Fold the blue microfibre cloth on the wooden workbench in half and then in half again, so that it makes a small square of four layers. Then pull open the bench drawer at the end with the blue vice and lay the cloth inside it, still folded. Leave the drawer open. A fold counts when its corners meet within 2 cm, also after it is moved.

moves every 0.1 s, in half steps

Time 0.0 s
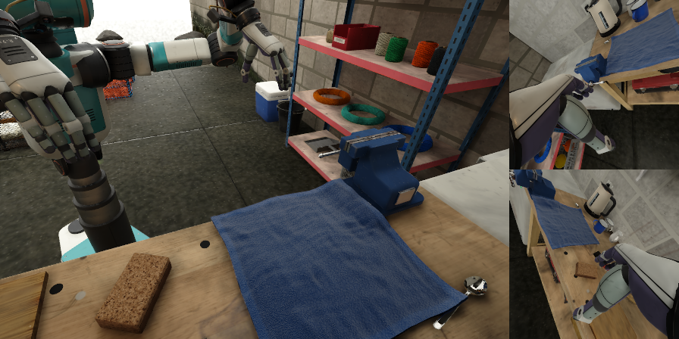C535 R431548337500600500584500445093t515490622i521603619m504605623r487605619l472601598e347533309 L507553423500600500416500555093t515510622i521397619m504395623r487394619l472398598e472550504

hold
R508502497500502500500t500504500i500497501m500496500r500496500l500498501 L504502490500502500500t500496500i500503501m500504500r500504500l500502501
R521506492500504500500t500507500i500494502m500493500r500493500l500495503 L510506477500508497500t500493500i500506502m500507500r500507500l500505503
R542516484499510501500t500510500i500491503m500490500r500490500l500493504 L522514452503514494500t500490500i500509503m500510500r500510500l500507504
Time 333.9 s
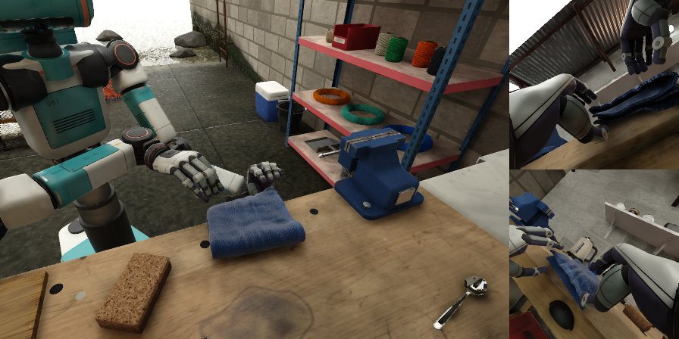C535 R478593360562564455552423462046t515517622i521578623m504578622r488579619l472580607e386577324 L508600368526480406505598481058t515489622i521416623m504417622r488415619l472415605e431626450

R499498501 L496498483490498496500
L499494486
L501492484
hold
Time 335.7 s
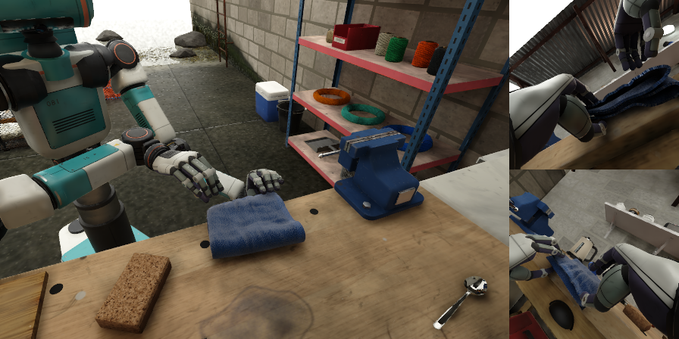C535 R477593360562564454552423462046t515517622i521578623m504578622r488579619l472580607e385577324 L507601364527480406505598481036t515481622i521430623m504428622r488429620l472422607e432624445

L501500499t500496500i500504500m500504500r500505500l500505501
R501500501 L503502500503500500500t500496500i500504500m500504500r500505500l500505500
Lt500496500i500504500m500504500r500505500
L500500500501500501500t500496500i500505499m500504500r500505500l501504500
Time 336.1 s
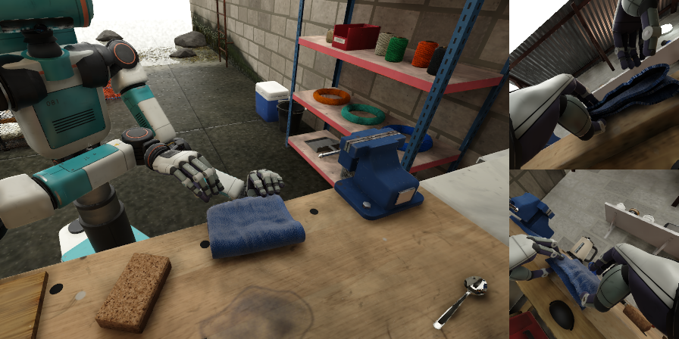C535 R477593360562564455552423462046t515517622i521578623m504578622r488579619l472580607e386577324 L508601363527482405505598483027t515476622i521435623m504433622r488435620l472429608e432624446

Lt500496500i500505499m500504500r500505500l500505500
L499500499t500496500i500504499m500504500r500505500l500506500
L498500496t500495500i500502500m500504500r500505500
Lt500495500i500501500m500504500r500505500l500505500
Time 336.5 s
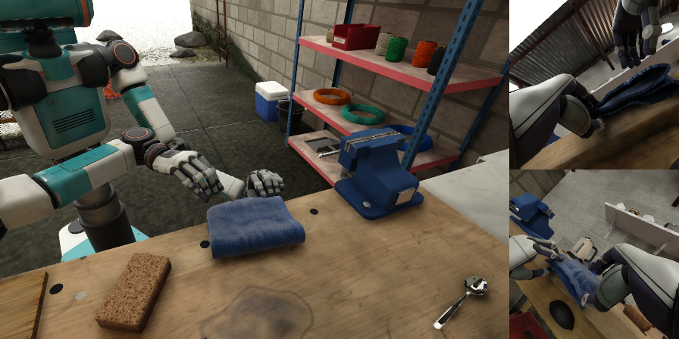C535 R477593360562564455552423462046t515517622i521578623m504578622r488579619l472580607e386577324 L508601363527483405504598483019t515472622i521438622m504437623r488441620l472435608e432624446

L499502499t500495500i500501500m500504500r500505500l500505500
L499504499t500495500i500503500m500505500r500506500
Lt500495500i500502500m500505500r500506500l501505500
Lt500495500i500503499m500506499r500506500l500505500
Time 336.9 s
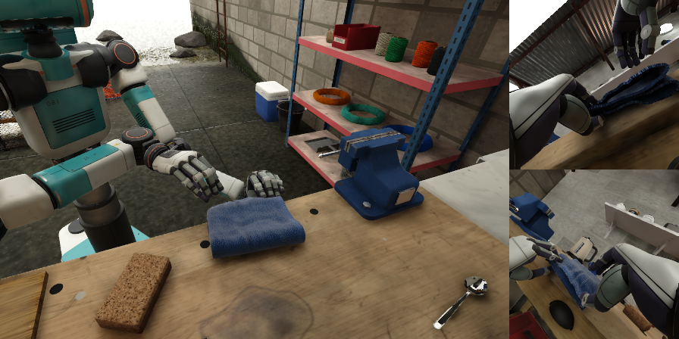C535 R477593360562564455552423462046t515517622i521578623m504578622r488579619l472580607e386577324 L508602363527482405504598483013t515467622i521438623m504439624r488448620l472440608e432624446

Lt500495500i500504499m500507499r500505500
Lt500494500m500503499l500505499
Lt500494500i500502500l500505499
Lt500493499r500501499l500505499
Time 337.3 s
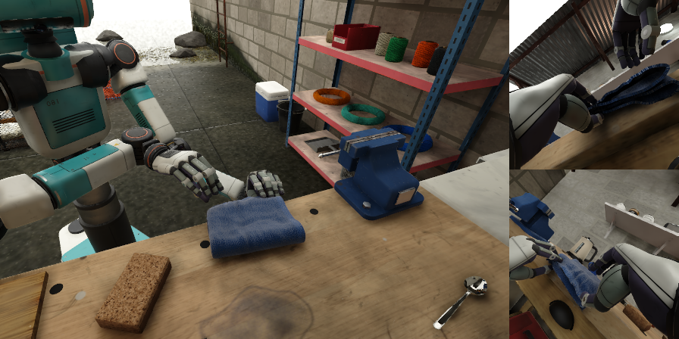C535 R477593360562564455552423462046t515517622i521578623m504578622r488579619l472580607e386577324 L508602363527482405505598483010t515465623i521439622m504440625r487452620l472445607e432624446

Lt500492499l500504499
Lt500496499i500505499
hold
Lt500495498i500501500m500505498r500496500l500497501
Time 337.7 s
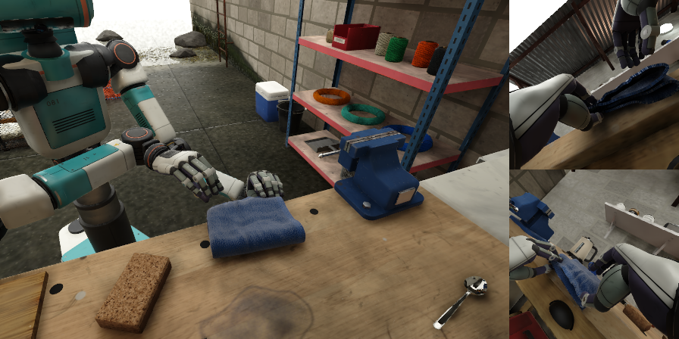C535 R477593360562564455552423462046t515517622i521578623m504578622r488579619l472580607e386577324 L508602363527482405504598483009t515463623i521438623m504438625r487452619l472450606e432624446

Lt502480492i499508498m500509496r500494500l500494501
L501500499t504467482i499516495m500513494
L501500499t506460474i499523492m501516492
L500500497m501516493
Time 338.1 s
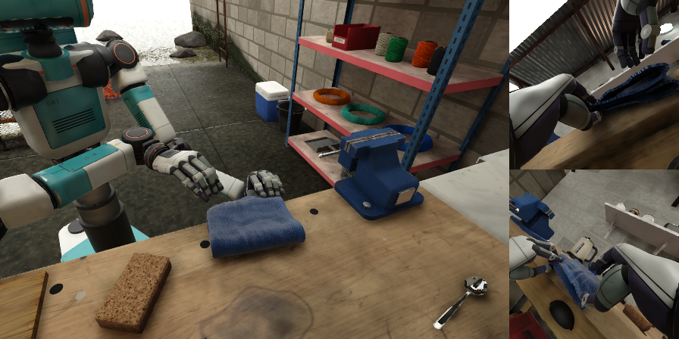C535 R477593360562564455552423462046t515517622i521578623m504578622r488579619l472580607e386577324 L508602363527482405504598483005t515458622i521438623m503439624r487446619l472445607e432624446

Lt506463476
hold
hold
hold
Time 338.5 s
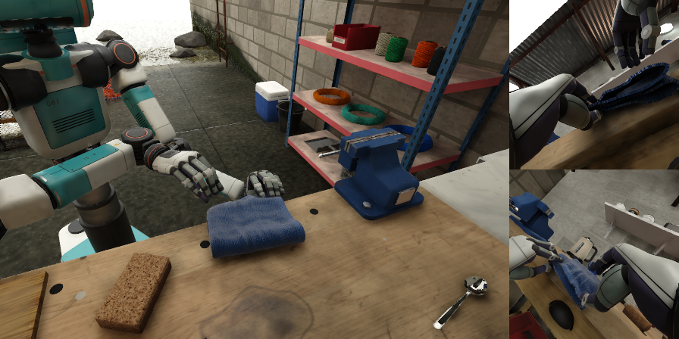C535 R477593360562564454552423462046t515517622i521578623m504578622r488579619l472580607e386577324 L508602363527482405504598483003t516457622i523438623m503440624r487446619l472445607e432624445

R500498503
L500498500
L500494500503500500500
L500490500507500501500
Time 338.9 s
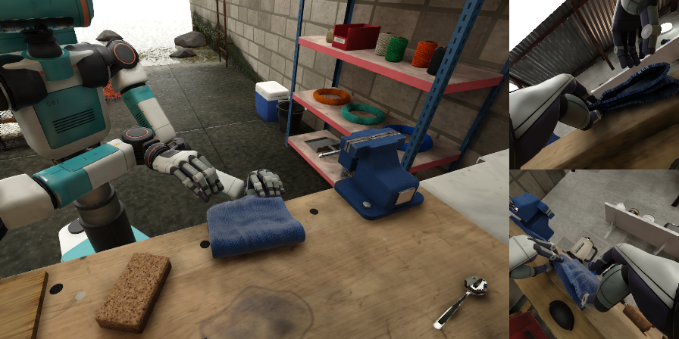C535 R477593360562564455552423462046t515517622i521578623m504578622r488579619l472580607e386577324 L508601363527484405504599484003t516457622i523438623m503440624r487446619l472445607e432624446

L500490500513500504500
L500488500517500505500
L500486500524502506500e507510546
L500488500530502508500e516508560
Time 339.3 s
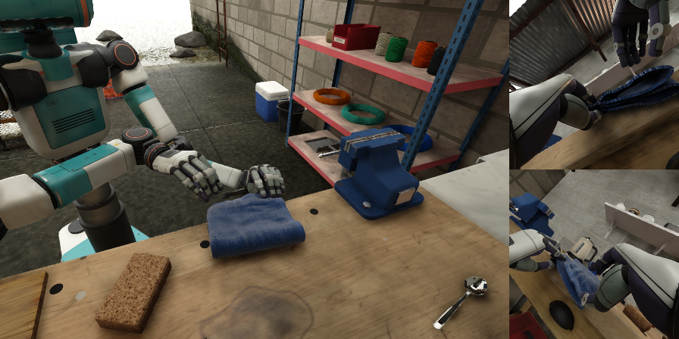C535 R477593360562564455552423462046t515517622i521578623m504578622r488579619l472580607e386577324 L508599363526501404500600501003t516457622i523438623m503440624r487446619l472444607e432627452

R500500500 L499488501533502508500
L499488499534502510500
L500488497534502510500
L499488499533500508500
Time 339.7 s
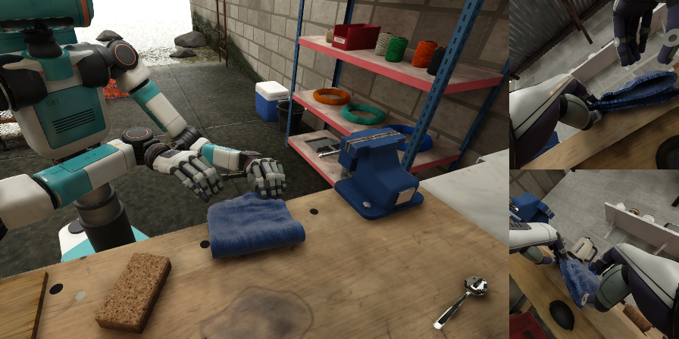C535 R478593360562564455552423462046t515517622i521578623m504578622r488579619l472580607e386577324 L508598362524528407493596527003t516457622i523438623m503441624r487446619l472444607e440625468

L499488499533502508500
L498488496536504508500
L501490496536502508500
L500492497533502508500
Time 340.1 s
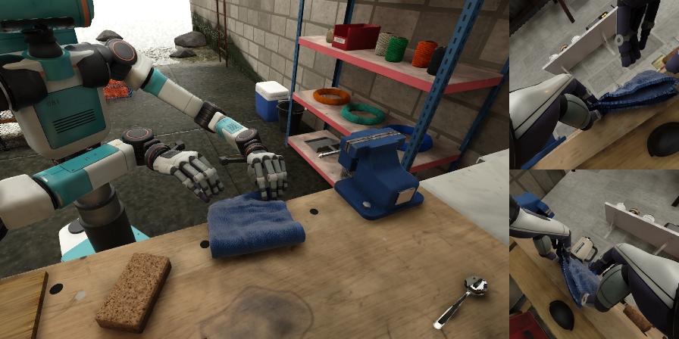C535 R478593360562564454552423462046t515517622i521578623m504578622r488579619l472580607e386577324 L508597361521552417488585551003t516457622i523439623m503441624r487446619l472444607e460606484

L499494499527502508500
L500498500525500509500r500501500
R501500501 L500500500523500507500i497522492
L501498501520500505500
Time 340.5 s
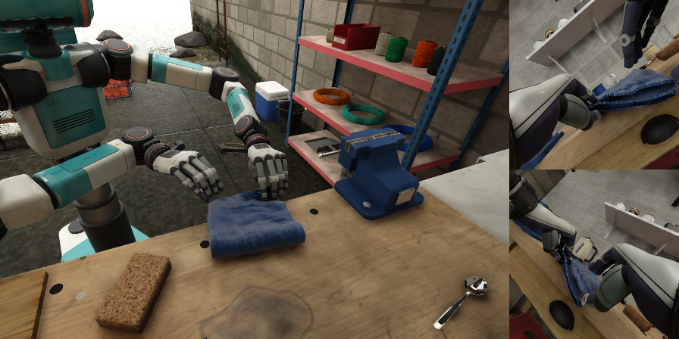C535 R478593360562564455552423462046t515517622i521578623m504578622r488579619l472580607e386577324 L508596361518567428484574565003t516458622i524439623m503441624r487447619l472444607e474576489

L503500503516500503500
Lt505463476l500501500
hold
hold
Lm502515494
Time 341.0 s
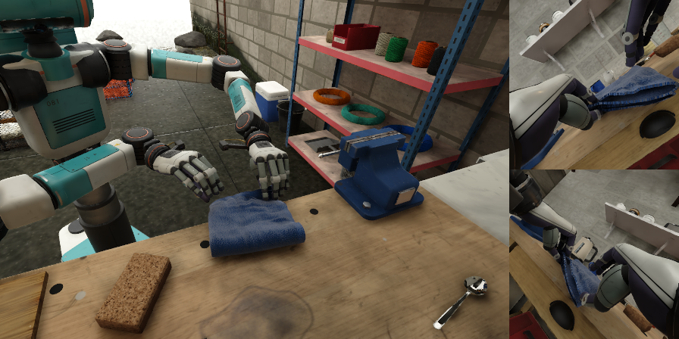C535 R478593360562564455552423462046t515517622i521578623m504578622r488579619l472580607e386578324 L509596362517570431483571568002t516457622i524439623m503441624r487447619l472445607e476566489

hold
hold
L496502499i496522492m502515493
Lt505462475r500501500
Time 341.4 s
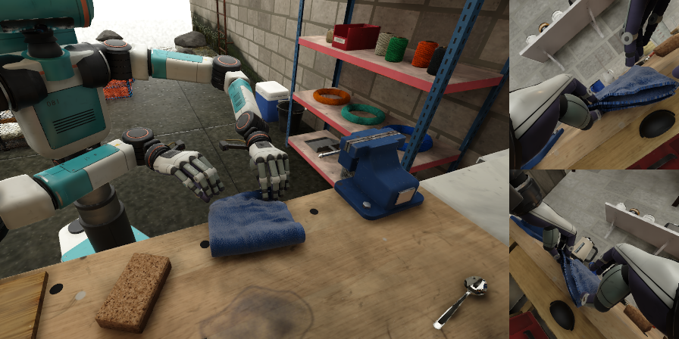C535 R478593360562564455552423462046t515517622i521578623m504578622r488579619l472580607e386578324 L508596362517570431483571568002t517458622i525439623m503441624r487447619l472445607e476566489

Ll500501500
Lt505459474i491522491m501518492r500504500l500503499
Li490521492
L498498496i491522491m500519492
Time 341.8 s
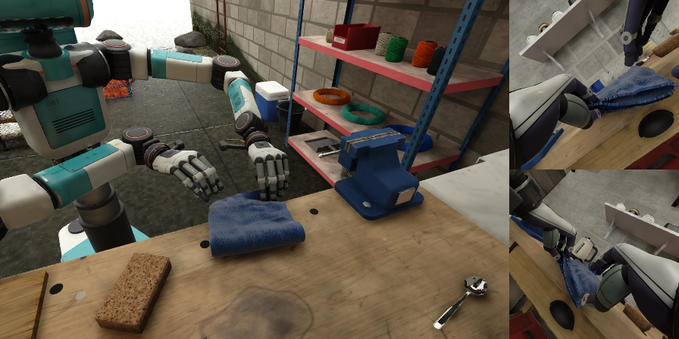C535 R477593360562564455552423462046t515517622i521578623m504578622r488579619l472580607e386578324 L508597362517571431483571568002t517456622i523438623m507440625r487450619l472448606e476566489

Li496527490l500501500
hold
Lt503459473
R500498503 L500500503
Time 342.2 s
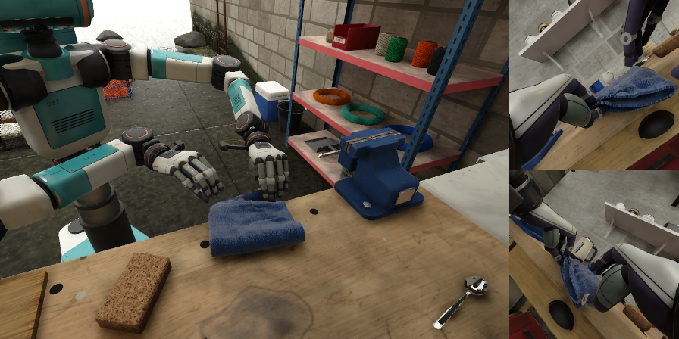C535 R477593360562564455552423462046t515517622i521578623m504578622r488579619l472580607e386578324 L508596361517571431483571569002t521457623i522438623m510441625r487451619l472449606e476566488

hold
hold
R495504506496502496500t500499500i500502500m500501500r500501500l500502500
R491510510491506492500m500502500r500502500
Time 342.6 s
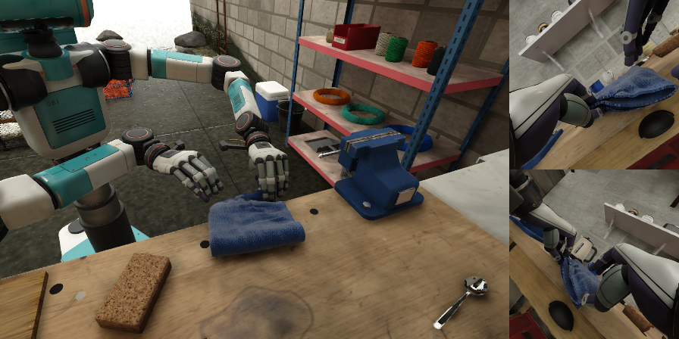C535 R477593360562564454552423462046t515517622i521578623m504578622r488579619l472580607e386578325 L508597362517571431483571569002t521457623i522438623m510441625r487451619l472449606e476566488

R487516518485510487500
R484522523479514481500t500499500
R486528525476516479500e523546543
R491530525473516479500e514564547
